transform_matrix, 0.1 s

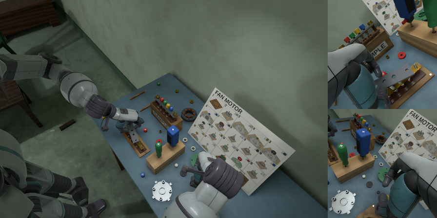R 534 -360 201, -30 7 -95, 77 61 -20, 8, tips 24 38 133, 26 78 136, 9 54 92. L 455 39 84, 0 0 -100, -99 16 0, 13, tips 24 -34 134, 26 -80 136, 9 -55 79. Base. Camera 286 -554 999, 32 53 -79, 84 -55 -2
right matrix: -0.565 0.768 -0.302 0.534 0.790 0.609 0.071 -0.360 0.239 -0.198 -0.951 0.201; gripper: 0.008; thumb: 0.024 0.038 0.133; index: 0.026 0.078 0.136; middle: 0.009 0.054 0.092
left matrix: -0.156 -0.988 0.001 0.455 -0.988 0.156 -0.004 0.039 0.004 -0.002 -1.000 0.084; gripper: 0.013; thumb: 0.024 -0.034 0.134; index: 0.026 -0.080 0.136; middle: 0.009 -0.055 0.079
base: 0.000 0.000 0.000

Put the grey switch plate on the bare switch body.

right matrix: -0.565 0.768 -0.302 0.534 0.790 0.609 0.072 -0.360 0.239 -0.198 -0.951 0.201; index: 0.027 0.078 0.136
left matrix: 0.001 -1.000 0.001 0.453 -1.000 -0.001 0.005 0.021 -0.005 -0.001 -1.000 0.075; gripper: 0.000; thumb: 0.024 -0.042 0.131; index: 0.027 -0.072 0.132
